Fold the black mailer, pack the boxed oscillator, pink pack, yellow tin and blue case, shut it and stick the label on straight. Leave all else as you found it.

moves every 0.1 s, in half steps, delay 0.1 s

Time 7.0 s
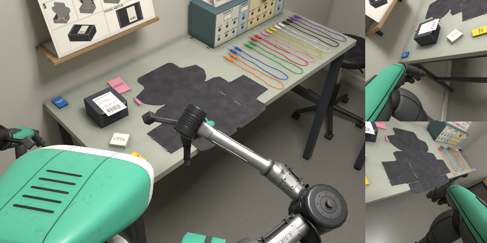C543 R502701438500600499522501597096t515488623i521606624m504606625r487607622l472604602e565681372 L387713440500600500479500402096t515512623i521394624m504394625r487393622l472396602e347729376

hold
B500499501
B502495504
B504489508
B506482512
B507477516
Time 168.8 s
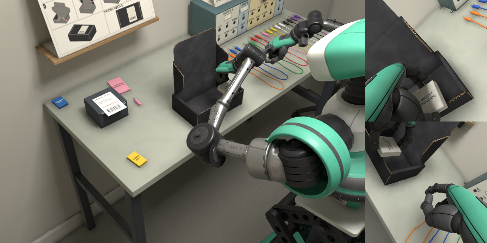C543 R584722564500600500407500537000t533578594i529609621m505540564r490537559l478537554e686694540 L538726539500600499562500421052t516487624i524421625m507421625r490457556l478458551e513710449

L498500497503500500500
hold
L500500500500500500500
L491504514e497488502
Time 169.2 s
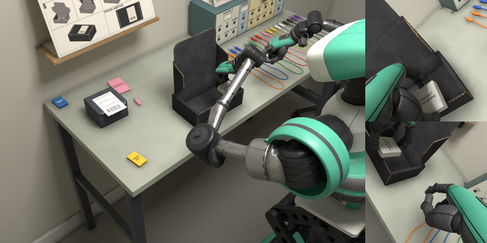C543 R583722563500600500407500537000t533578594i529609621m505540564r490537559l478537554e686694540 L537726538500600501562501422052t516487624i524421625m507421625r490457556l478458551e512710449

L473510534e494472509
L461524548e498476511
L462538547
L473556534
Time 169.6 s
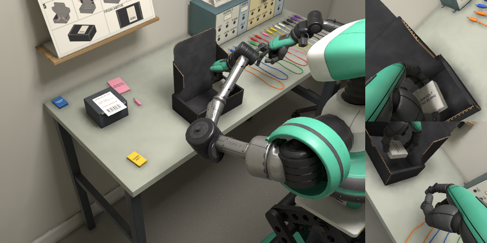C543 R583722563500600500407500537000t533578594i529609621m505540564r490537559l478537554e686694540 L532730545500600500562500422052t516487624i524421625m507421625r490457556l478458551e512706451

L487566517
L495568504
L499560498
L500548500
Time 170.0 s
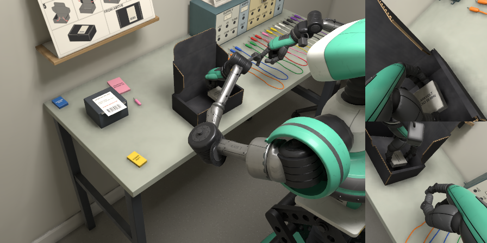C543 R583722563500600500407500537000t533578594i529609621m505540564r490537559l478537554e686694540 L529743549500600500562500421052t516487624i524421625m507421625r490457556l478458551e514710451

L500534500t500487499
L502522499
hold
Lt500493500i500503500m500503499
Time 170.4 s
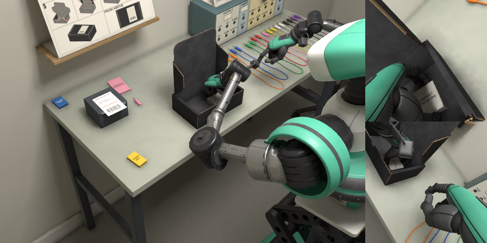C543 R583722564500600500407500537000t533578594i529609621m505540564r490537559l478537554e686694540 L529749549500600500562500422052t516487624i524421625m507421625r490457556l478458551e515714449

Lt501500500i500501500m500501500
Lt500501500i500499500m500499500
Lt500502500i500498500m500498500
Lt500502500i500498500m500498500
Lt500503500i500497500m500497500
Lt500507500i500492500m500492500r500502503l501502502
Lt500506500r500503504l500501503
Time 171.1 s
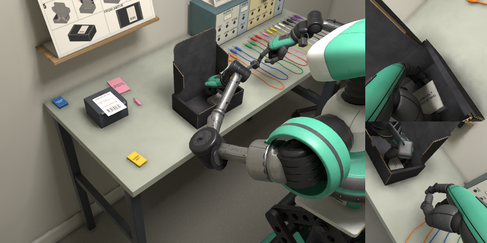C543 R583722563500600500407500537000t533578594i529609621m505540564r490537559l478537554e686694540 L529749548500600500562500422057t516491624i524418625m507418625r490457556l478458551e515714449

Lr500502506l501502506
Lt499501500r500500504l500501503
Lr500500503
Lm499500500r500500502l500501503
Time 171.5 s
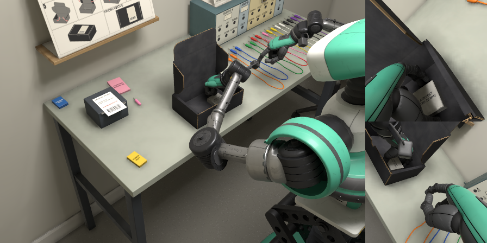C543 R583722563500600500407500537000t533578594i529609621m505540564r490537559l478537554e686694540 L529749548500600500562500422070t516496624i524411625m507411625r490460562l479460556e515714449

Lr500500502l501501503
Lr500500502
Lr500500502l500500502
L500496500l500500501
L500480500
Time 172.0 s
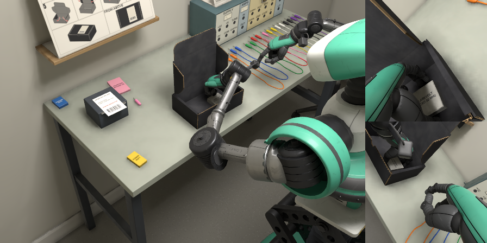C543 R583722563500600500407500537000t533578594i529609621m505540564r490537559l478537554e686694540 L529749548500600500562500422070t515496624i524411625m506411625r490460565l479461559e515714449

L500460500e493478507
L500436500
L502422499
L507416490
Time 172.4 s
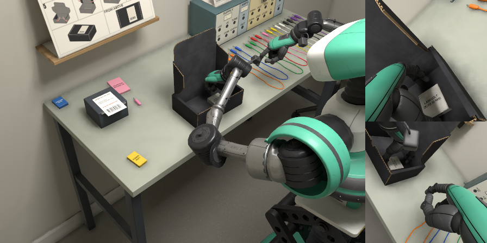C543 R583721564500600500407500537000t533578594i529609621m505540564r490537559l478537554e686694540 L529742549500600500562500422070t515496624i524411625m506411625r490460566l479461560e514710450

L516422474
L531444448
L539466427t500498500i500503500m500503500
L506486419498506501500t500492500i500509500m500508500e464508450
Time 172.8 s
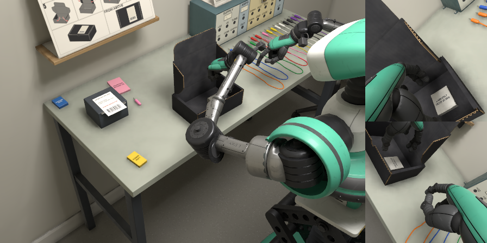C543 R583722564500600500407500537000t533578594i529609621m505540564r490537559l478537554e686694540 L533727543500600501562501421070t515496624i524411625m506411625r490460566l479461560e512706450

L461496419497514500500t500489500i500512500m500512500e449506423
L432502421499518498500t500489500i500512500m500512500e447506403
L426502422499520498500t500490500i499511500m500512500
L426500422499520498500t500490500i499505500m500505500
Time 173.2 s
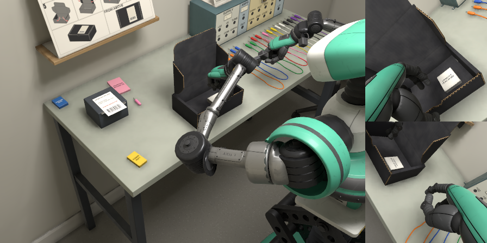C543 R583722564500600500407500537000t533578594i529609621m505540564r490537559l478537554e686694540 L528725528500600501556501417049t515486625i524422625m506422626r490460566l479461560e503708436

L426500425500520500500t500501500i500501500
L422500433500520500500t500496499i500504499m500504499r500500499l500500499
L416500442500520500500t500499500i500502500m500502500r500500501l501500500
L408500458499522498500i500501500m500501500r500500501
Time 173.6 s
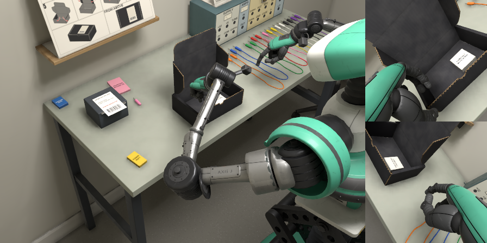C543 R583722563500600500407500537000t533578594i529609621m505540564r490537559l478537554e686694540 L513725513499600502543502410038t515481624i524428625m506428625r490460566l479461559e496708414

L401500476500522500500t500493499i500502500m500502499r500500499l500500499
L397500498500520500500t500499500i500501500m500501500r499500500l500499500
L397500515501520502500t500499500i500500501m501500500
L398498527501520502500i500499500r500500501l500500501
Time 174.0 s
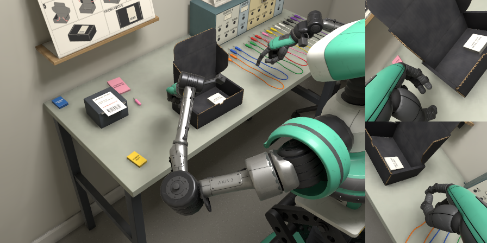C543 R583721563500600500407500537000t533578594i529609621m505540564r490537559l478537554e686694540 L493725507500600501529501404029t515475624i524431625m506431625r490460565l479461559e495705403

L405500529501518502500i500499500m500499500
L440500519
L476500508
hold
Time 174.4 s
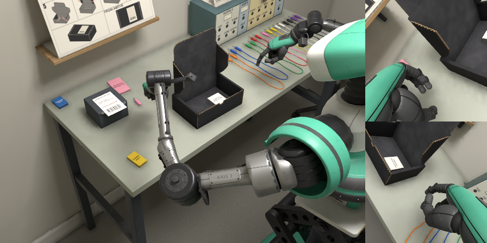C543 R583722564500600500407500537000t533578594i529609621m505540564r490537559l478537554e686694540 L476725512501600502518502402032t515477624i524430625m506430625r490460566l479461560e495704409

hold
hold
B502500499
B507502497
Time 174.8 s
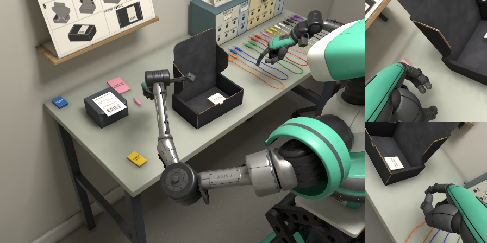C543 R583722563500600500407500537000t533578594i529609621m505540564r490537559l478537554e686694540 L475725512500600502518502402032t515477624i524430625m506430625r490460566l479461560e495704409

B514505494
B521508491
B528511488
B533513486
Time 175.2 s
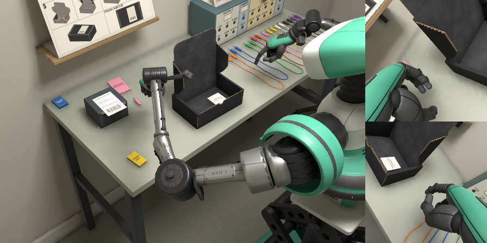C543 R581721566500600500408500538000t533578594i529609621m505540564r490537559l478537554e683694542 L473725516500600502516502401032t515477624i524430625m506430625r490460566l479461560e490704413

B537514484
L500500500 B539514483
B540514483
B540514483
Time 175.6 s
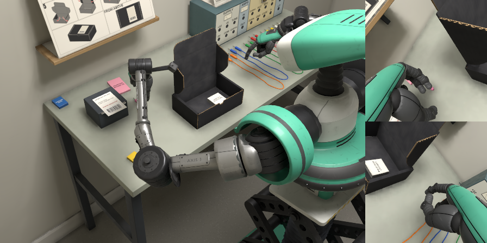C543 R573721574500600500409500542000t533578594i529609621m505540564r490537559l478537554e674694546 L462725529500600502512502401032t515477624i524430625m506430625r490460566l479461560e475704425

B538513484
B534512485
B528510488
B522509490
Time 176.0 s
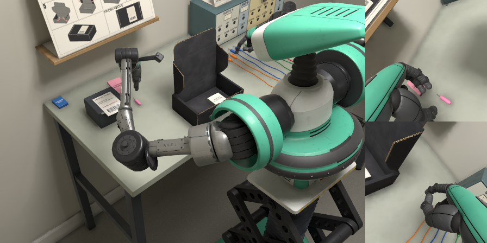C543 R564722584500600500411500546000t533578594i529609621m505540564r490537559l478537554e665694550 L452726544500600502508502400032t515477624i524430625m506430625r490460566l479461560e461704439

B514506494
hold
hold
hold
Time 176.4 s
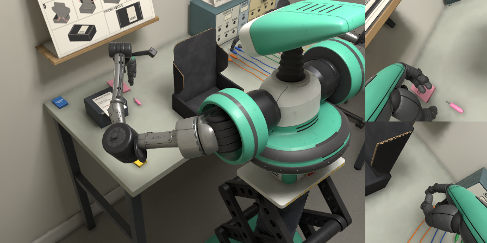C543 R561722588501600500412501548000t533578594i529609621m505540564r490537559l478537554e661694552 L448726550500600502506502400032t515477624i524430625m506430625r490460566l479461560e454704445

hold
hold
hold
hold
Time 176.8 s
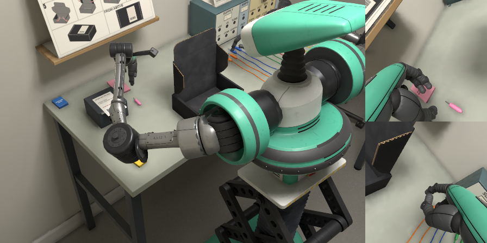C543 R562722588500600500412500548000t533578594i529609621m505540564r490537559l478537554e661694552 L448725550500600502506502400032t515477624i524430625m506430625r490460566l479461560e455704445

hold
L485530523
L467564546
L457582561
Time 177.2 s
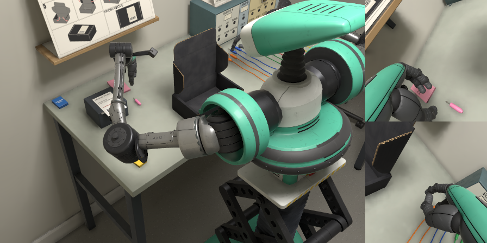C543 R562721588500600500412500548000t533578594i529609621m505540564r490537559l478537554e661694552 L447727551500600502506502400032t515477624i524430625m506430625r490460566l479461560e455704446

L457572561
L458554558
L459538552
L458526548501500504500
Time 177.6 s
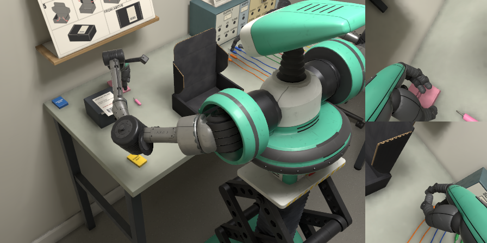C543 R562722588500600500412500548000t533578594i529609621m505540564r490537559l478537554e661694552 L439742563501600501505501400032t515477624i524430625m506430625r490460566l479461560e459707458

L458520545
L472510530
L489502513
hold
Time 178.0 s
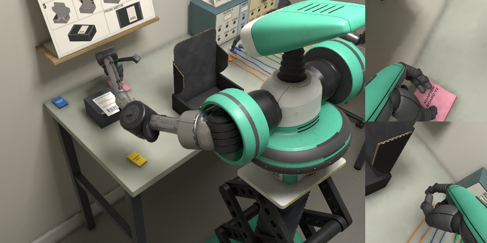C543 R562722588500600500412500548000t533578594i529609621m505540564r490537559l478537554e661694552 L432746571500600501505501400032t515477624i524430625m506430625r490460566l479461560e464704470

hold
hold
L498510501
L497518500
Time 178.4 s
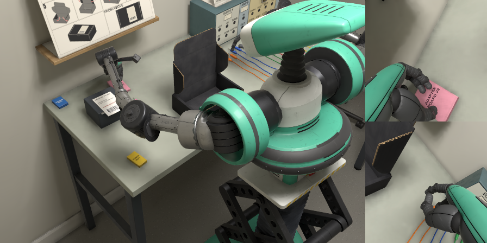C543 R562721588500600500412500548000t533578594i529609621m505540564r490537559l478537554e661694552 L431746571500600502505502400032t515477624i524430625m506430625r490460566l479461560e464704470

L499522498
L502518499
L512514499
L520514500500498500500
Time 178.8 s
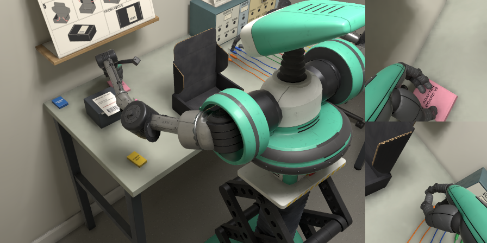C543 R562721588500600500412500548000t533578594i529609621m505540564r490537559l478537554e661694552 L431749572500600502505502400032t515477624i524430625m506430625r490460566l479461560e465705470

L527514500499488498500
L532514499500476497500t504501501
L533514498502466499500
L536516499500464500500t506502501e494514477
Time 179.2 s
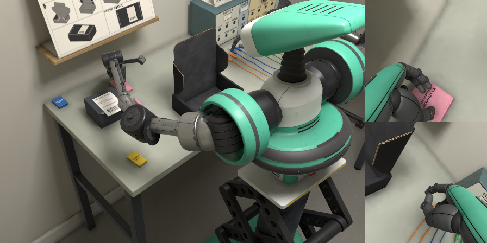C543 R562722588500600500412500548000t533578594i529609621m505540564r490537559l478537554e661694552 L435749572500600502513502401030t511475624i524430625m506430625r490460566l479461560e464708467

L534516500499462498500t507503501
L534516500499462498500t507504501
L534516500502462499500t507505501
L534516500500462500500t507505501
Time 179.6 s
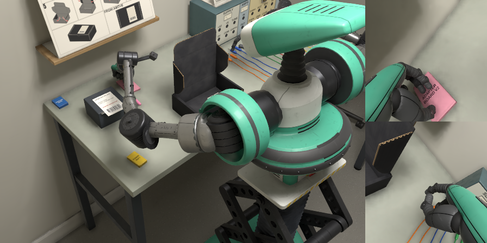C543 R562721587500600500412500548000t533578594i529609621m505540564r490537559l478537554e661694552 L441749572499600501538502408029t513474624i524430625m506430625r490460566l479461560e463709465

L533514498500462500500t506506501
L534514500500464500500
L532514499500474500500
L529514499500486500500t504506502
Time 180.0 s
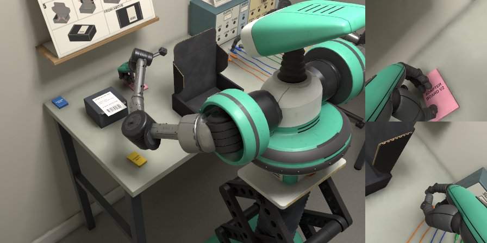C543 R562721587500600500412500548000t533578594i529609621m505540564r490537559l478537554e661694552 L447749571499600502561502421030t516475624i524430625m506430625r490460566l479461560e465712466

L517506500
L507496500t503507502
L500488500t501506501
L497482500500502500500t499506500i500498500m500497500
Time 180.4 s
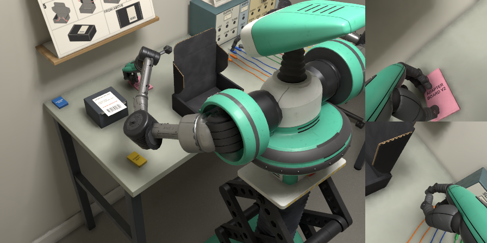C543 R562722588500600500412500548000t533578594i529609621m505540564r490537559l478537554e661694552 L451748571499600501565502424034t519478625i524430625m506430625r490460566l479461560e466712467

L497484500500514500500t497506499i500492500m500492500
L497492500500528500500t496509499i500487500m500487500
L498500501500534500500t497512499i500483500m500484500
L498502501498536501500t498512499i500486500m500486500
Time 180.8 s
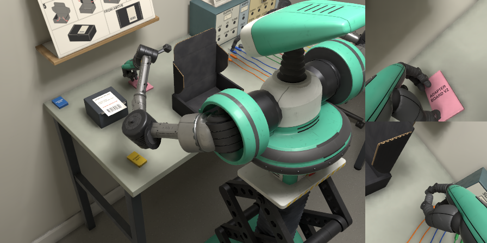C543 R562721588500600500412500548000t533578594i529609621m505540564r490537559l478537554e661694552 L451746572499600501558502419049t517486625i524423625m506423625r490460566l479461560e465711466

L498502501498536501500i500491500m500491500
L498500501500538500500
L498500501499538498500
L497500500499536498500
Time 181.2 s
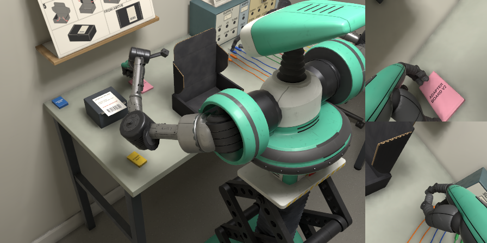C543 R562722588500600500412500548000t533578594i529609621m505540564r490537559l478537554e661694552 L450746572499600501535501406074t515498624i524409626m506409625r490460566l479461560e464711465

L498500501500536500500e496488501
L498502501500536500500
L498502501500536500500
L498502501499536498500
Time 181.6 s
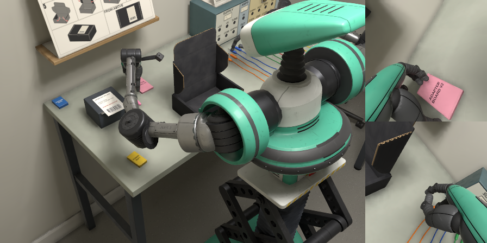C543 R562721588500600500412500548000t533578594i529609621m505540564r490537559l478537554e661694552 L450746572499600501510501400075t515498624i524408626m506409625r490460566l479461560e463709465

L498500501499538498500
L498500501500538500500
L497500500500536500500
L498500501500534500500
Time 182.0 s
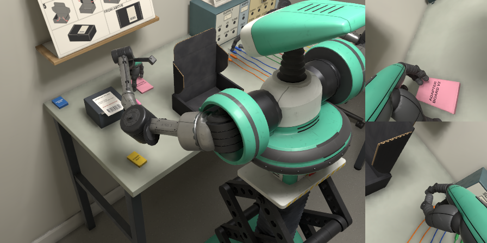C543 R562722588500600500412500548000t533578594i529609621m505540564r490537559l478537554e661694552 L450747573500600500483500401075t515498624i524408626m506409625r490460566l479461560e464707468

L498500501500522500500
hold
hold
hold
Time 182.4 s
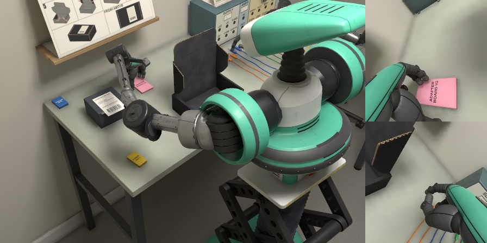C543 R562722588500600500412500548000t533578594i529609621m505540564r490537559l478537554e661694552 L450747573500600501468501405075t515498624i524408626m506409625r490460566l479461560e466706472

hold
L508500494498514501500t500501500i500499500m500499500
L517502493498526501500
L523502491500532500500
L525502490499532498500m500499500
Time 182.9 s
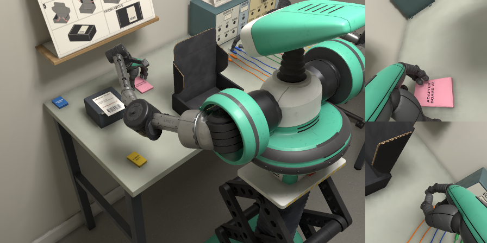C543 R562722588500600500412500548000t533578594i529609621m505540564r490537559l478537554e661694552 L452747572500600500457500410076t515499624i524408626m506408625r490460566l479461560e466706472

L523502488499534498500
L523502491500532500500
L515508494500522500500
L508514497
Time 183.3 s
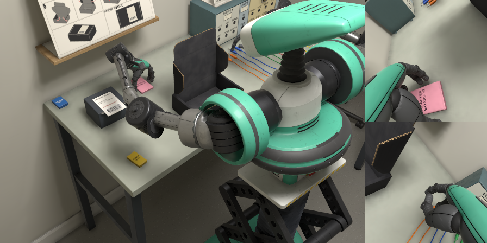C543 R562722588500600500412500548000t533578594i529609621m505540564r490537559l478537554e661694552 L457748570500600500438500422077t515499624i524408626m506407625r490460566l479461560e468705475

L502520499499504498500
L502520499
L502510499500500500500
hold
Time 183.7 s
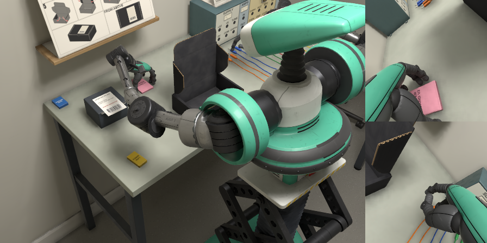C543 R562722588500600500412500548000t533578594i529609621m505540564r490537559l478537554e661694552 L457751570501600500435501424077t515499624i524408626m506408625r490460566l479461560e469706476

hold
hold
Lt500493501i500504500m500505501
hold
Lt500494500i500504500
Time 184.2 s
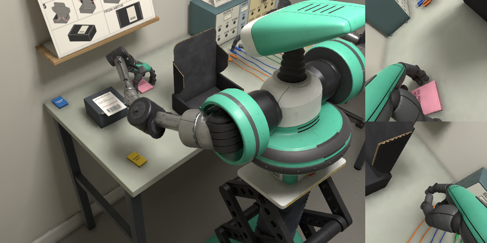C543 R562722588500600500412500548000t533578594i529609621m505540564r490537559l478537554e661694552 L457751570501600501436501423073t515496624i524409626m506408625r490460566l479461560e469706475

L499506498t500497500i500504500m500505500
Lt500497500i500504500m500505500
Lt500496500i500504500
Li500504500m500505500
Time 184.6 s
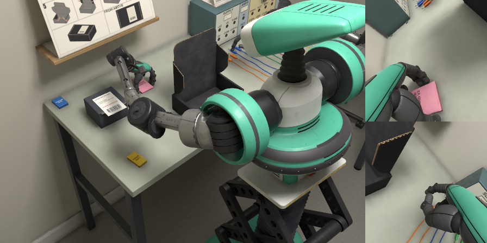C543 R562722588500600500412500548000t533578594i529609621m505540564r490537559l478537554e661694552 L458751570501600501436501423064t515492625i524414626m506412625r490460566l479461560e469706475

Li500505500m500505500
Lt500496500
Lt500496500i500505500m501505500
Lt500501500i500505500m501500500
Li500505500
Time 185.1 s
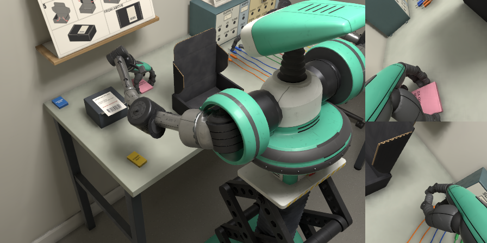C543 R562722588500600500412500548000t533578594i529609621m505540564r490537559l478537554e661694552 L458751570501600501436501423058t515490625i524418626m506416625r490460566l479461560e469706476

Li500505500
hold
Li500505500
hold
Li500505500
Lt500496500i500502500m500502500
Lt501491500i499504500m499504500r500500498l500500498
Lt501486499i499506499m499506499r500500497l501500497
Lt501488499i499507499
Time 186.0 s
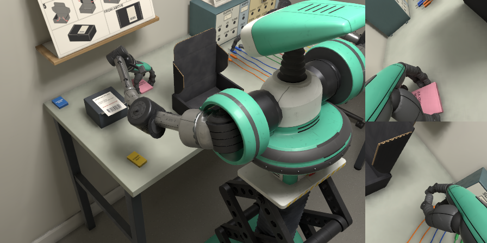C543 R562722588500600500412500548000t533578594i529609621m505540564r490537559l478537554e661694552 L458751570501600501436501423056t515489625i524420626m506416625r490460565l478461559e469706476

Lt500488499i499509499m500507499r500500497l501499497
Lr500500497
Lt500488499l500500498
Lr500500497l500500498
L498500497
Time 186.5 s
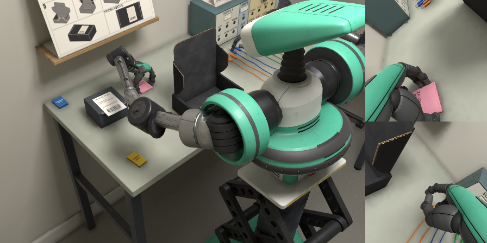C543 R562722588500600500412500548000t533578594i529609621m505540564r490537559l478537554e661694552 L458751570501600501436501423055t515489624i524420625m506417625r490460561l479460555e469706476

L504472482498496501500r500499497l500499498
L512440462498490501500
L522428435500484500500e451508412
L531442413500480500500r499499498l500499498e451510392
